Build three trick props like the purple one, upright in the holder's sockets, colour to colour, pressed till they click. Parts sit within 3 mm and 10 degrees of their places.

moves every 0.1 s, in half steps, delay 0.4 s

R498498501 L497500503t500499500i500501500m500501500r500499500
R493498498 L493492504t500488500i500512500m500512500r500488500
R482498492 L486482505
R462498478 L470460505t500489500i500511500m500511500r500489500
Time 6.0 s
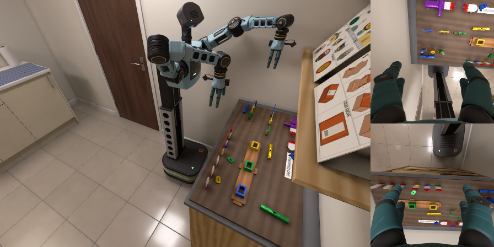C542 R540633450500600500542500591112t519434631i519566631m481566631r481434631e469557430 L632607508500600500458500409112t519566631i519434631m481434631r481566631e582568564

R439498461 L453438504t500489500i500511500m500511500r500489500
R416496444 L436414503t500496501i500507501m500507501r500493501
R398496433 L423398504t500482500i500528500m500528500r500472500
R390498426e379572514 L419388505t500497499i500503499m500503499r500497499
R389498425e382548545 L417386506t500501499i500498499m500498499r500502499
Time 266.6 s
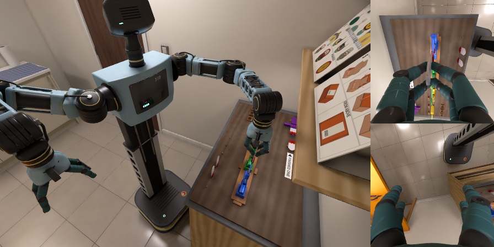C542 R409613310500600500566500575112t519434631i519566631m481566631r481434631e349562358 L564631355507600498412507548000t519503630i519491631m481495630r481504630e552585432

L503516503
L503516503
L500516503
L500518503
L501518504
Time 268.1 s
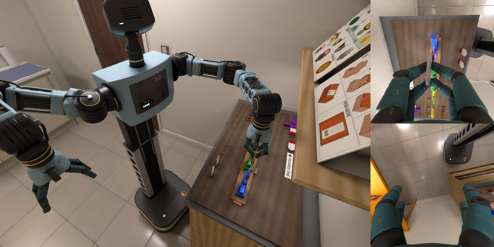C542 R409613310500600500566500575112t519434631i519566631m481566631r481434631e349562358 L564633355507600496412508548000t519502630i519491631m481495630r481504630e552586433

L501486504t500501500i500499500m500499500r500501500
L500472503t500503500i500497500m500497500r500503500
L498444504t500504500i500495500m500496500r500505500
L498422504t500518500i500485499m500486500r500514500
L498418504t500520500i500483499m500484500r500516500
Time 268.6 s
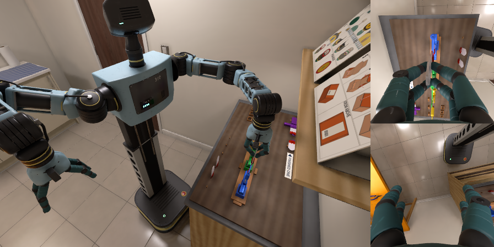C542 R409613310500600500566500575112t519434631i519566631m481566631r481434631e349562358 L564632355507600498412507548000t519504630i519489631m481494630r481505631e552586432

L495428507t500515500i500490500r500514500
L482448516t500506500i500497500m500492500
L465464530
L449494548501500502500i500502500e518500545
L439522561
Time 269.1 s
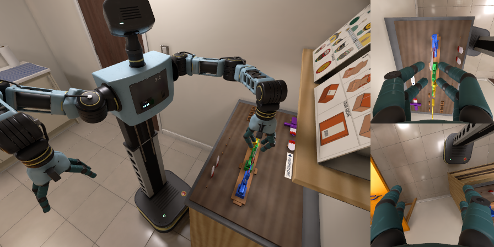C542 R409613310500600500566500575112t519434631i519566631m481566631r481434631e349562358 L564619355507600497413507548033t519523631i519474631m481479631r481521631e551580431

L437560571501500504500
L439588573
L445610567502500506500
L448622559
L450628552502500506500
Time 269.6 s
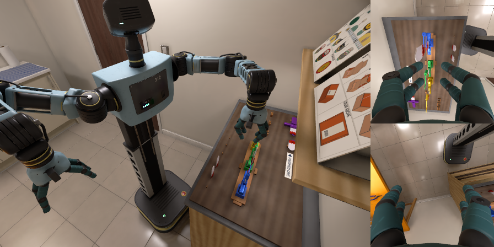C542 R409613310500600500566500575112t519434631i519566631m481566631r481434631e349562358 L554618364507600497413507548033t519524631i519475631m481476631r481524631e555581440

L452630545502498506500e501556534
L451630538e498550528
L453632534502500506500
L456634528
L459634523501500504500
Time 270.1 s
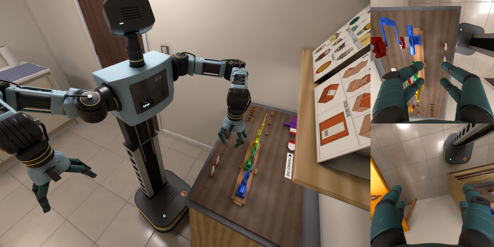C542 R409613310500600500566500575112t519434631i519566631m481566631r481434631e349562358 L543643375504600499412504548032t519524631i519476631m481476631r481524631e557593451

L465628518
L472616514500500503500
L482590510
L491564508
L497534505e497508500
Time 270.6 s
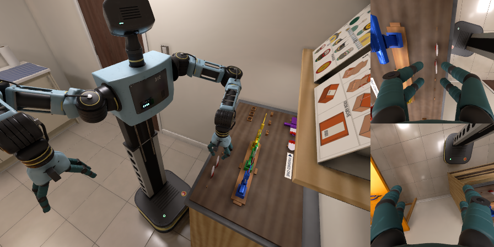C542 R409613310500600500566500575112t519434631i519566631m481566631r481434631e349562358 L534671380501600500412501547032t519524631i519476631m481476631r481524631e555605453

hold
hold
L500500503
hold
hold
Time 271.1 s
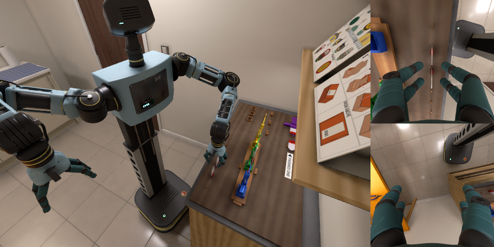C542 R409613310500600500566500575112t519434631i519566631m481566631r481434631e349562358 L532684381500600500412500548032t519524631i519476631m481476631r481524631e553610452

Re500512497 L500518500t500496500i500504500m500504500r500496500
L499540498
L497562497t500496500i500504500m500504500r500496500
L497570497t500496500i500504500m500504500r500496500
L498566501t500496500i500504500m500504500r500496500
L500552503t500496500i500504500m500504500r500496500
L500532503t500496500i500504500m500504500r500496500
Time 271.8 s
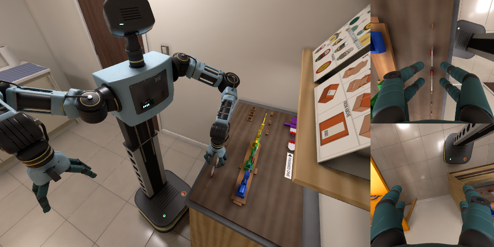C542 R409613310500600500566500575112t519434631i519566631m481566631r481434631e349564357 L532688381500600500412500548026t519521631i519479631m481479631r481521631e553613451

Lt500496500i500504500m500504500r500496500
Lt500496500i500504500m500504500r500496500
Lt500496500i500504500m500504500r500496500
Lt500496500i500504500m500504500r500496500
Lt500496500i500504500m500504500r500496500
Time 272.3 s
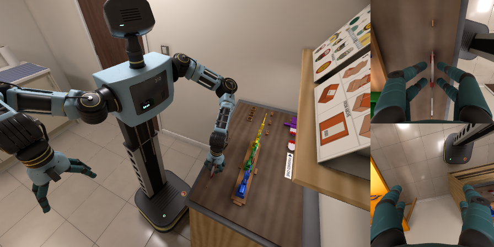C542 R409613310500600500566500575112t519434631i519566631m481566631r481434631e349564357 L532700381500600501412500548015t519515631i519484631m481484631r481516631e550618450

Lt500496500i500499500m500499500r500501500
L500496503t500496500
L500488503t500496500
L500474503t500498499i500505499m500505499r500495499
L500454503t500490494i500520491m500520491r500480491
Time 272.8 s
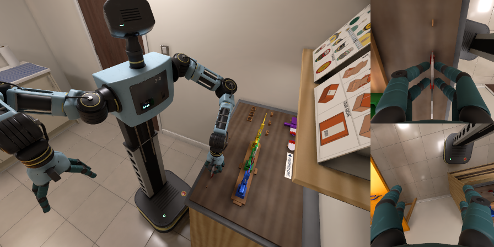C542 R409613310500600500566500575112t519434631i519566631m481566631r481434631e349564357 L532700381500600500412500548004t519509631i519489631m481489631r481511631e550618450

L503434503t500498500i500504500m500504500r500496500
L508408501t500502501i500497501m500501502r500499502e521458511
L520388498t500503501m500500502r500500502e523448511
L541378501m500503501r500497501
L562378507t500493497i500512495m500510495r500490495
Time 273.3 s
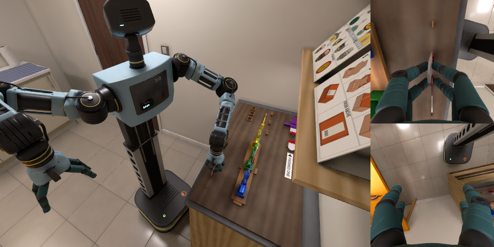C542 R409613310500600500566500575112t519434631i519566631m481566631r481434631e349564357 L532695381500600500412500548000t519505630i519491630m481494629r481506629e552615451

L579382513t500481490i500528484m500525484r500474483
L588388521t500473482i500539471m500537469r500463469
L592392526t500474482i500537471m500537468r500462468
L595394529r500463468
L595394529t500476483i500536471e507452529
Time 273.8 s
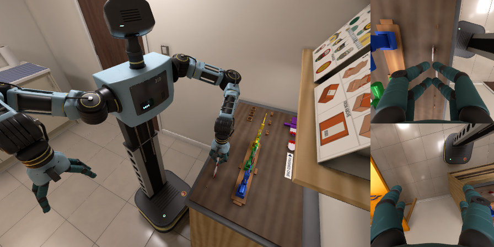C542 R409613310500600500566500575112t519434631i519566631m481566631r481434631e349564357 L539672380500600500412501548000t519505630i519492630m481494631r481506631e556604455

L593394530t500478485i500533474m500534472r500466472e506450524
L592396531t500484490i500526482m500526480r500473480
L592398531t500490494i500518489m500518487r500481487
L586404531t500496498i500509495m500509494r500491494
L579416529t500503501i500498500m500499499r500501499
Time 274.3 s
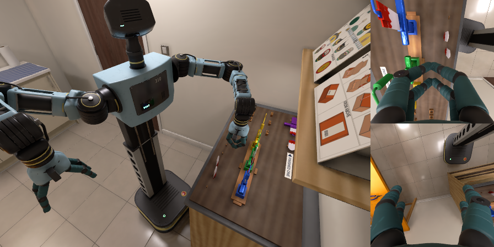C542 R410613310500600500566500575112t519434631i519566631m481566631r481434631e349564357 L559650385500600500412500548000t519503629i519493629m481495630r481505630e558594463

L561440524t500503501i500497500m500498500r500502500
L541462517
L522482510t500497497i500506496m500507496r500493496
Lt500485491i500523486m500523485r500477485
Lt500476483i500534473m500534472r500466471
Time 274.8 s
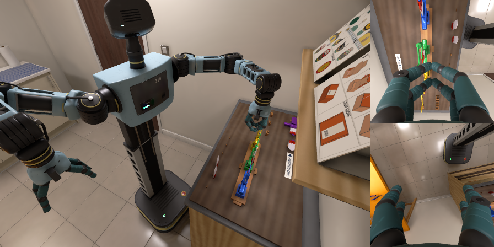C542 R410613310500600500566500575112t519434631i519566631m481566631r481434631e349564357 L577630391500600500412500548000t519505629i519492629m481493629r481506629e558587465

Lt500479486i500531477m500531475r500469475
Lt500485491i500522485m500523483r500477483
Lt500492495i500514491m500515490r500486490
Lt500498498i500505497m500506496r500495496
Lt500505502i500495502m500496501r500504501
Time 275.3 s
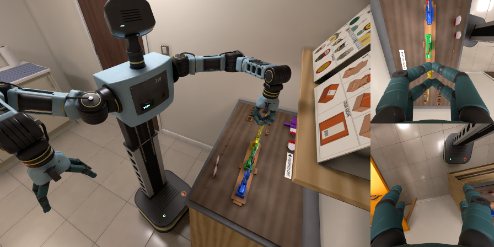C542 R410613310500600500566500575112t519434631i519566631m481566631r481434631e349564357 L581627393500600500412500548000t519504627i519494627m481495627r481504628e558586464

Lt500505502i500494502m500495502r500505502
L498500501i500495502
Lt500496499i500505498m500505498r500494498
Lt500483491i500523487m500523486r500476486
Lt500474483i500536473m500535472r500464472
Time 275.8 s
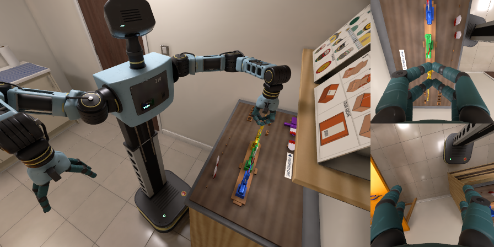C542 R410613310500600500566500575112t519434631i519566631m481566631r481434631e349564357 L581627393500600500412500548000t519507628i519492628m481493627r481507628e558586464

Lt500479486i500530477m500531476r500469476
Lt500486492i500522486m500523485r500477484
Lt500492496i500513492m500514492r500486491
Lt500498499i500504498m500505497r500495497
Lt500505502i500495502m500496502r500504502
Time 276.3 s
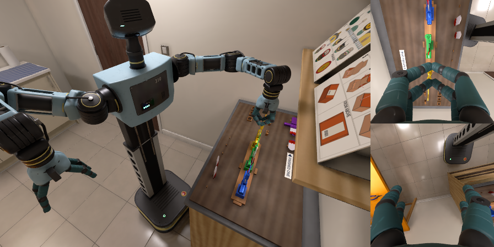C542 R410613310500600500566500575112t519434631i519566631m481566631r481434631e349564357 L581627392500600500412500548000t519505628i519494627m481495627r481506627e558587464

Lt500505502i500494502m500495502r500505502
Li500495502
Lt500492496i500511494m500512494r500488493
Lt500480488i500528482m500528481r500471480
Lt500474483i500536473m500536472r500464471
Lt500480487i500528479m500529477r500471477
Lt500486492i500520487m500522485r500478485
Lt500492496i500512493m500513492r500487492
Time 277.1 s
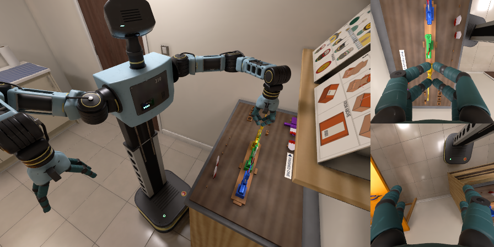C542 R410613310500600500566500575112t519434631i519566631m481566631r481434631e349564357 L581627392500600500412500548000t519505627i519494626m481495627r481505627e558587464

Lt500499500i500503499m500504498r500496498
Lt500505502i500493503m500495502r500505502
Lt500505502m500495502r500505502
Lr500504502
Lt500491496i500513493m500514493r500486493
Lt500478487i500530480m500530480r500470479
Lt500474483i500536472m500535472r500464471
Lt500480487i500528479m500529477r500470476
Lt500486492i500521487m500522485r500477485
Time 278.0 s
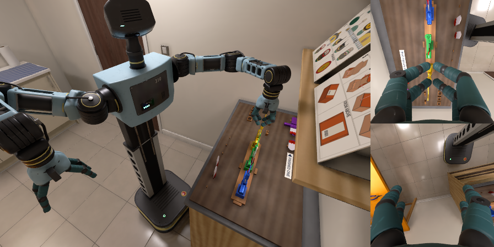C542 R410613310500600500566500575112t519434631i519566631m481566631r481434631e349564357 L581627392500600500412500548005t519509629i519489629m481491628r481510629e558587464

Lt500492496i500512493m500514492r500486491
Lt500498499i500503498m500505497r500495497
Lt500505503i500494503m500495502r500504502
Lt500505502i500493503m500494502r500505502
Lt500504502m500495502
Lt500492496i500511494m500512494r500488494
Lt500479488i500529481m500529481r500471480
Lt500474482i500536472m500536471r500464471
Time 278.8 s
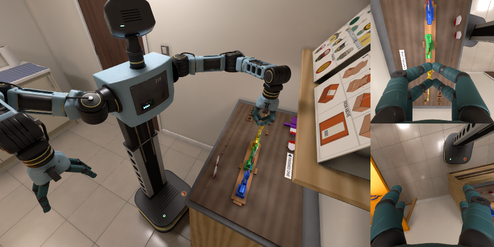C542 R410613310500600500566500575112t519434631i519566631m481566631r481434631e349564357 L581627392500600500412500548001t519508629i519491628m481492628r481508628e558587464

Lt500480486i500529478m500530476r500470476
Lt500486491i500521486m500523484r500477484
Lt500492496i500513493m500514491r500485491
Lt500498499i500504498m500506497r500494497
Lt500504503i500495503m500496502r500503502
Lt500505502i500493503m500494502r500506502
Lm500495502
Lt500492496i500511495m500512494r500488494
Lt500480488i500528482m500529481r500471481
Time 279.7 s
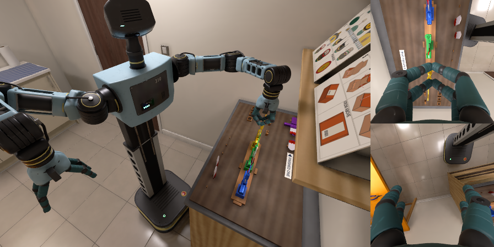C542 R410613310500600500566500575112t519434631i519566631m481566631r481434631e349564357 L581627392500600500412500548000t519505628i519494626m481494627r481506627e558587464

Lt500474483i500536472m500536471r500464471
Lt500480486i500529477m500530476r500470476
Lt500486492i500521485m500523484r500477484
Lt500492496i500513492m500515491r500485491
Lt500498500i500504498m500506497r500494497
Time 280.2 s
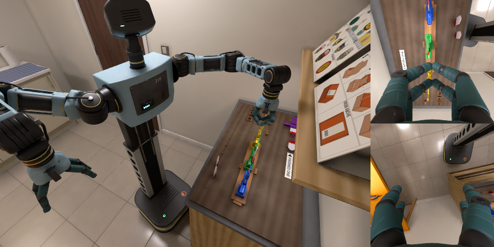C542 R410613310500600500566500575112t519434631i519566631m481566631r481434631e349564357 L581627392500600500412500548000t519504627i519494626m481495627r481505627e558587464

Lt500505502i500495502m500496501r500504501
Lt500506503i500493503m500494503r500506503
Lm500495502r500505502
Lt500492496i500511494m500512494r500488494
Lt500479487i500529481m500529480r500471480
Lt500473482i500536472m500536471r500464471
Lt500480486i500529478m500530476r500470476
Lt500486491i500521486m500523484r500477484
Lt500492496i500513493m500514491r500485491
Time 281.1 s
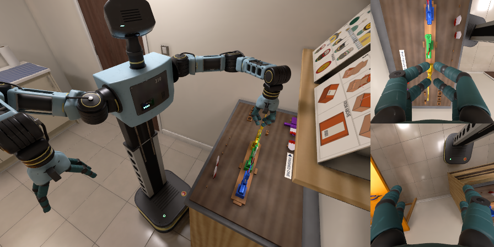C542 R410613310500600500566500575112t519434631i519566631m481566631r481434631e349564357 L581627392500600500412500548000t519506628i519493627m481494627r481506627e558587464

Lt500498499i500504498m500506497r500494497
Lt500504503i500494503m500496502r500504502
Lt500505503i500492504m500494503r500506503
Li500493503m500495502r500505502
Lt500495498i500506497m500507497r500493497
Lt500482490i500525485m500525485r500475485
Lt500473481i500537471m500537470r500463470
Lt500479485i500530476m500531475r500469474
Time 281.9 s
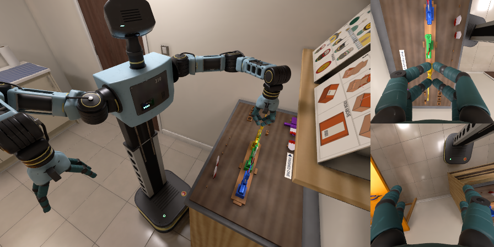C542 R410613310500600500566500575112t519434631i519566631m481566631r481434631e349564357 L581627392500600500412500548005t519509630i519488629m481490629r481509629e558587464

Lt500485491i500522485m500524483r500476483
Lt500492495i500514492m500515490r500484490
Lt500498499i500505497m500507496r500493496
Lt500504502i500496502m500497501r500503501
Lt500505502i500493503m500495502r500506502
Lm500495502r500505502
Lt500494497i500508496m500510495r500490495
Lt500481489i500526483m500527482r500473482
Lt500474482i500536472m500536471r500464471
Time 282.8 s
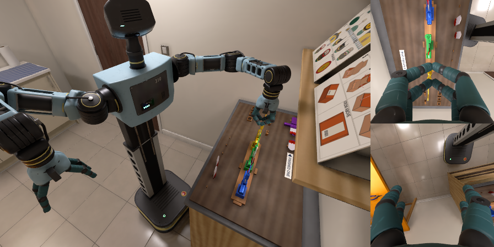C542 R410613310500600500566500575112t519434631i519566631m481566631r481434631e349564357 L581627392500600500412500548000t519507628i519492627m481493627r481507627e558587464

Lt500479486i500530477m500531475r500469475
Lt500485492i500522486m500523484r500476484
Lt500491496i500514493m500515491r500484491
Lt500497499i500505498m500506497r500493497
Lt500504502i500496502m500497502r500503501
Lt500505502i500493503m500494502r500505502
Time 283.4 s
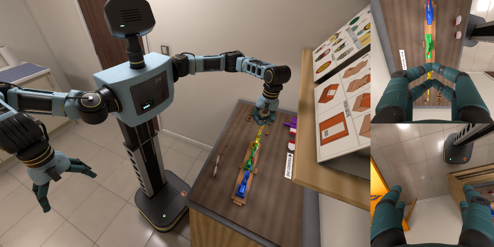C542 R410613310500600500566500575112t519434631i519566631m481566631r481434631e349564357 L581627392500600500412500548000t519505628i519494626m481495626r481505627e558587464

Lm500495502r500505502
Lt500496498i500505498m500507497r500493497
Lt500483491i500524486m500524485r500476485
Lt500473483i500536472m500536471r500464471
Lt500478485i500531475m500532473r500468473
Lt500484490i500524483m500525482r500475482
Lt500490494i500516490m500517489r500483489
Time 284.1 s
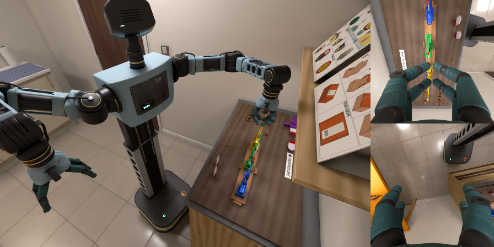C542 R410613310500600500566500575112t519434631i519566631m481566631r481434631e349564357 L581627392500600500412500548000t519505627i519493627m481494627r481505627e558587464

Lt500496498i500507496m500508495r500492495
Lt500503502i500498501m500499501r500501501
Lt500506503i500493503m500494503r500506503
hold
Lt500496498i500505498m500505497r500495497
Lt500482490i500524486m500523485r500477485
Lt500473482i500536472m500536471r500464470
Lt500478485i500531475m500531474r500469474
Lt500484490i500523483m500524483r500476482
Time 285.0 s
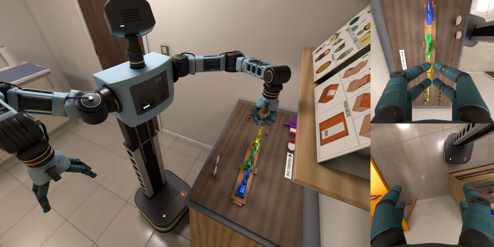C542 R410613310500600500566500575112t519434631i519566631m481566631r481434631e349564357 L581627392500600500412500548003t519509630i519489628m481491628r481509629e558587464

Lt500490495i500515491m500516490r500484490
Lt500496498i500507496m500507496r500492496
Lt500503501i500497501m500498501r500502501
Lt500506503i500493503m500494503r500506503
Li500493503
Lt500496499i500505498m500505498r500495498
Lt500482490i500524486m500523485r500477485
Lt500473482i500537472m500536471r500464471
Lt500478484i500531475m500531474r500469473
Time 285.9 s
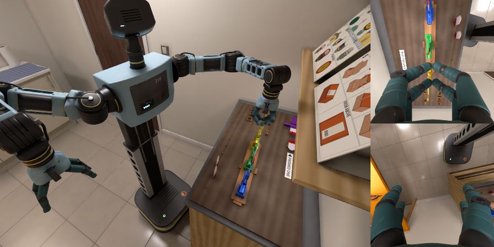C542 R410613310500600500566500575112t519434631i519566631m481566631r481434631e349564357 L581627392500600500412500548004t519509630i519489628m481491628r481509628e558587464

Lt500484490i500523484m500524483r500476483
Lt500490494i500515490m500516490r500484489
Lt500496498i500506496m500507496r500492496
Lt500502501i500497501m500498501r500502501
Lt500506502i500492503m500493503r500506503
L494502502t500507502i500492503m500493503r500507503
L484510503t500511503i500489504m500487504r500512504
L466526504t500516502i500485503m500483503r500517503
L443548502t500516501i500485502m500483502r500517502
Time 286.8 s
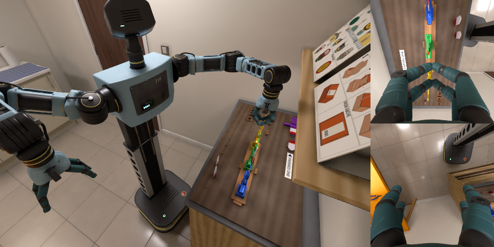C542 R410613310500600500566500575112t519434631i519566631m481566631r481434631e349564357 L581627392500600500412500548000t519506628i519493626m481493627r481507627e558587464

L424570498t500511500i500490501m500489501r500511500
L411588493t500504500i500496500m500495500r500505500e498530513
L409600487m500499500r500501500e498530501
L408608483t500499500m500501500r500499500
L411612477t500499500i500501500
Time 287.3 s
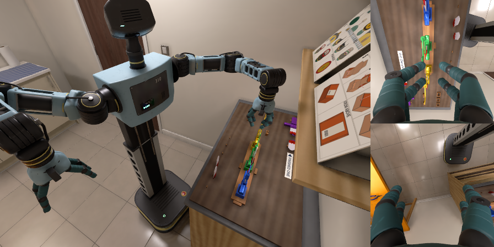C542 R410613310500600500566500575112t519434631i519566631m481566631r481434631e349564357 L575632392501600500412500548033t519525631i519475631m481475631r481525631e558589467

L414612475t500499500m500502500
L414614472t500499500r500499500
L415614471t500499500r500499500
L418610471t500499500i500501500m500501500
L425602473r500499500
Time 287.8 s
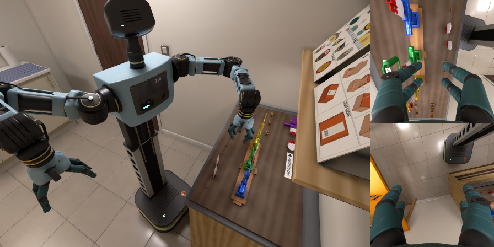C542 R409613310500600500566500575112t519434631i519566631m481566631r481434631e349564357 L557653389501600501412500548037t519527631i519474631m481473631r481527631e558597464

L438588478t500499500m500501500r500498500
L456568483m500501500e486530469
L474546491r500499500
L487524498
hold
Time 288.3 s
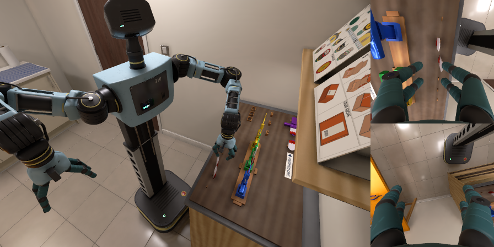C542 R409613310500600500566500575112t519434631i519566631m481566631r481434631e349564357 L540677382500600501412500548034t519525631i519475631m481474631r481526631e555609455

hold
hold
hold
hold
L501518502t500495500i500504500m500505500r500495500
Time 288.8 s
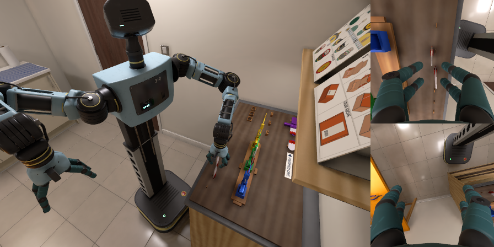C542 R409613310500600500566500575112t519434631i519566631m481566631r481434631e349564357 L535685380500600500412500548034t519525631i519475631m481475631r481525631e554611452

L503540500
L502562499t500495500r500495500
L500572500t500495500i500504500m500505500r500495500
L500566503t500495500i500504500m500505500r500495500
L500552503t500495500r500495500
L500530503t500495500i500504500m500505500r500495500
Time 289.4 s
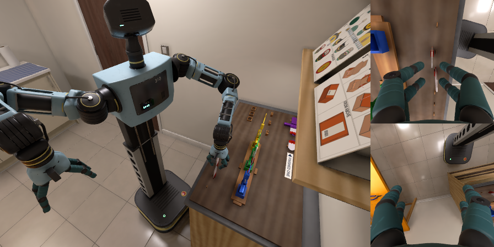C542 R409613310500600500566500575112t519434631i519566631m481566631r481434631e349564357 L535690380500600500412500548026t519520631i519478631m481479631r481520631e553613451

L500514503t500495500i500504500m500505500r500495500
Lt500495500m500505500r500495500
Lt500495500i500504500m500505500r500495500
Lt500495500i500504500m500505500r500495500
Lt500495500m500505500r500495500
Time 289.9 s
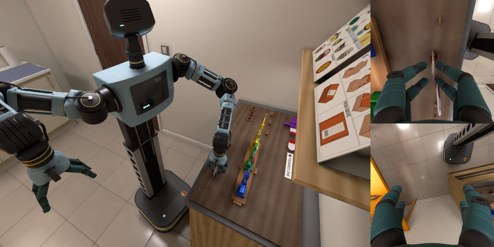C542 R409613310500600500566500575112t519434631i519566631m481566631r481434631e349564357 L535700380500600500412500548013t519513631i519483631m481486631r481514631e550618450

Lt500496500i500504500m500505500r500495500
L500498503i500504501m500505500r500496500
L500488503t500499500i500501501
L500476503t500489494i500515492m500516491r500484491
L500456503t500478486i500530480m500530478r500469478e512478505
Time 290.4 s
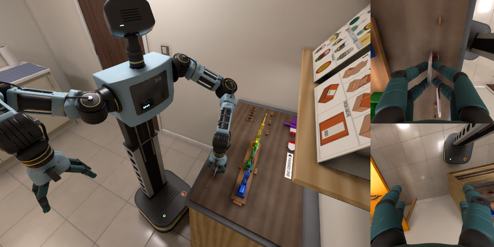C542 R409613310500600500566500575112t519434631i519566631m481566631r481434631e349564357 L535700380500600500412500548002t519506631i519488631m481492631r481507631e550618450

L503438503t500472479i500540468m500539465r500460465e516468510
L515414505t500474481i500538470m500538467
L529396506
L549386510i500538469
L563382514
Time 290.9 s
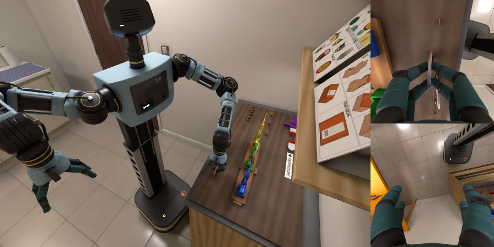C542 R409613310500600500566500575112t519434631i519566631m481566631r481434631e349564357 L536694380500600500412500548000t519503630i519490630m481495630r481505631e552615451

L573384519
L578384522
L579386526e512446532
L579388529e509448532
L579390532e507450529
